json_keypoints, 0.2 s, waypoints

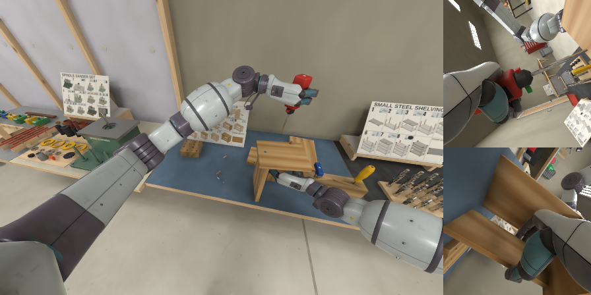R 745 -148 923, 97 23 0, -23 97 -2, 74, tips 21 7 154, 29 102 155, 6 102 154. L 785 -184 1238, 49 -87 -8, 86 50 -10, 0, tips 13 -56 141, 27 -38 131, 8 -43 97. Base. Head 13 41. Camera 203 20 1442, 74 17 -66, 22 -98 0
{"right": {"points": [628.4, -176.1, 922.7, 756.1, -193.8, 923.4, 734.0, -102.0, 921.9], "thumb": [21.2, 7.4, 153.5], "index": [29.4, 102.1, 154.6], "middle": [5.9, 102.4, 154.5]}, "left": {"points": [726.2, -79.6, 1248.2, 793.4, -178.9, 1237.0, 776.2, -188.8, 1239.0], "thumb": [13.4, -55.6, 140.8], "index": [27.4, -38.3, 131.0], "middle": [7.8, -42.9, 96.7]}, "base": [0.0, 0.0, 0.000], "head": [0.222, 0.714]}

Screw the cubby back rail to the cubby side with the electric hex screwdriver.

{"right": {"points": [627.0, -176.0, 922.5, 753.0, -186.7, 923.7, 734.3, -109.2, 922.4], "thumb": [24.0, 51.6, 146.3], "index": [29.0, 74.7, 149.8], "middle": [6.2, 89.0, 151.8]}, "left": {"points": [726.0, -126.1, 1229.8, 793.6, -224.9, 1217.1, 776.3, -234.9, 1219.0], "thumb": [17.9, -76.1, 132.1], "index": [26.8, -34.6, 127.8], "middle": [8.5, -38.5, 92.6]}, "base": [0.1, 0.2, 0.000]}
